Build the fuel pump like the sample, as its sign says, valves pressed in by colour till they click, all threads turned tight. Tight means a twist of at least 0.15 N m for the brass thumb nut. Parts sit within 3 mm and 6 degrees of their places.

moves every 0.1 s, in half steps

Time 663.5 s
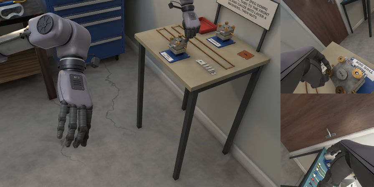C542 R456631356464587466556490418096t515488623i526605624m505606625r484606622l460602603e378603402 L560679551500600500471500596000t506461621i522440624m505457569r489460561l473462555e492582584

L506496498500522500500t519457471m500500497l500499498
L506496498500542498500
L506498496500552498500m500500497r500499498l500499498
L506498496500554500500
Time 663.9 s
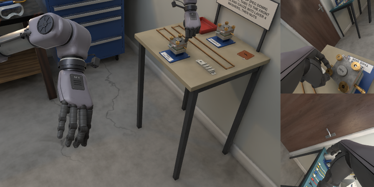C542 R456631356464587466556490418096t515488623i526605624m505606625r484606622l460602603e378603402 L561679551500600500495500600000t509462622i522439624m505457566r489460559l473461553e497584580

L503498494500554500500
L501498494500554500500t516457470i497547464m500499498r500499498l500499499
L500498494500552500500
L500498494500552502500
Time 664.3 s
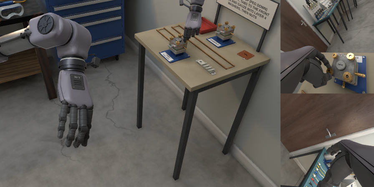C542 R456631356464587465556490418096t515488623i526605624m505606625r484606622l460602603e378603402 L562678551501600500533500595001t514463623i522438624m505456563r488458556l472460551e504589571

L496500494500554502500
L496500494500556502500
L494500495502554502500
L492500497502550502500
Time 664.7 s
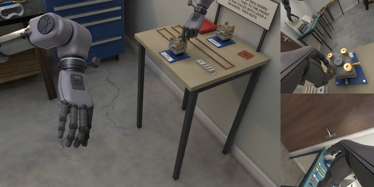C542 R456631356464587465556490418096t515488623i526605624m505606625r484606622l460602603e378603402 L562678550501600500566500575002t519463623i522437624m505456563r488458556l472460551e510592561

L492500499500532502500
Lt506456470m500499500r500499500
hold
hold
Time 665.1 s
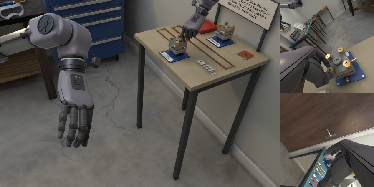C542 R456631356464587466556490418096t515488623i526605624m505606625r484606622l460602603e378603402 L562678550501600500575500566002t519463623i522437624m505455563r488457556l472460551e512593557

L490500501502528502500
L490500501502552502500
L490500501500542502500
hold
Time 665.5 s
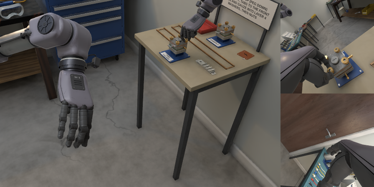C542 R456631356464587465556490418096t515488623i526605624m505606625r484606622l460602603e378603402 L562678549501600499588499547003t519463623i522437624m505455563r488457556l472460551e514594552

hold
L490500505502502504500t504456470
hold
hold
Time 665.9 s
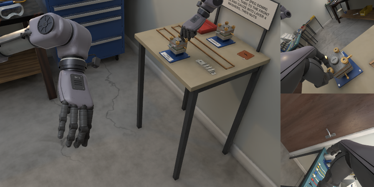C542 R456631356464587466556490418096t515488623i526605624m505606625r484606622l460602603e378603402 L562678550501600500589500546003t518463623i522437624m505455563r488457556l472460551e514594551

hold
Lt505465481i497540477
Lt502487496i499515495
Lt501500500i500499500
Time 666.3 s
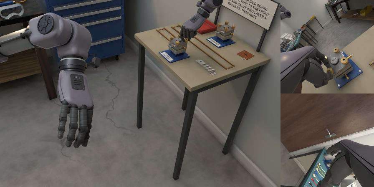C542 R456631356464587466556490418096t515488623i526605624m505606625r484606622l460602603e378603402 L561678550500600500589500546004t517465623i522438624m505455563r488457556l472460551e514594552

Lt500499499
Lt500499499i500498500
Li500498500
Lt501500499i500497500
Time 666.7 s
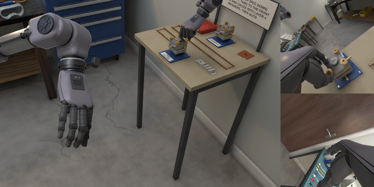C542 R456631356464587466556490418096t515488623i526605624m505606625r484606622l460602603e378603402 L561678550500600500589500545008t516468624i522436624m505455563r488457556l472460551e514595552

L498500500t501500499
Li500499500
Lt501499499i500501500
Li500502500
Li500503500
L500498500t502498499
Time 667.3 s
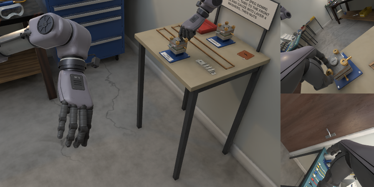C542 R456631356464587466556490418096t515488623i526605624m505606625r484606622l460602603e378603402 L560678550500600500589500545010t517469623i522435624m505455563r488457556l472460551e514595552

L500490500t502497498i500502500
L500478500500498498500t501496498
L498466500500490498500t500496498
L496460500500476500500t498502501i500499500m500501503r500501502l500501502
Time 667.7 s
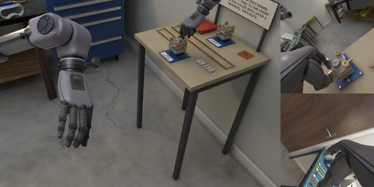C542 R456631356464587466556490418096t515488623i526605624m505606625r484606622l460602603e378603402 L560674550501600500588499548005t518466621i522437624m505455563r488457556l472460551e511594557

L494466499500454502500t497508503i500497501m500501506r500502506l500501504
L490476497498436500500r500503507l501502505
L488490497498428500500t498506502i500497501m500500506r500502506l500501505
L488496497498426500500m500500505r500501505l500501504
